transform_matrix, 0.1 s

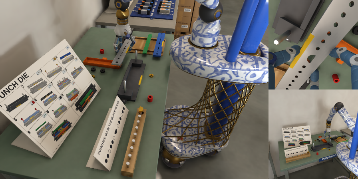R 489 73 937, 0 0 -100, 100 0 1, 57, tips 0 -34 147, 28 25 148, -31 22 147. Base. Camera 227 1063 1530, 15 -73 -66, -98 -20 0
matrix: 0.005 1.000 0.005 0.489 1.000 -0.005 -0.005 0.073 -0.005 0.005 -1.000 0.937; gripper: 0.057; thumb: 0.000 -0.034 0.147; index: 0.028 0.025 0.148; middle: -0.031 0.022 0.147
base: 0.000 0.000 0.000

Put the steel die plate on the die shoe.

matrix: 0.004 1.000 0.002 0.471 1.000 -0.004 -0.001 0.120 -0.001 0.002 -1.000 0.952; gripper: 0.042; thumb: 0.000 -0.005 0.135; index: 0.023 0.012 0.145; middle: -0.020 0.000 0.141
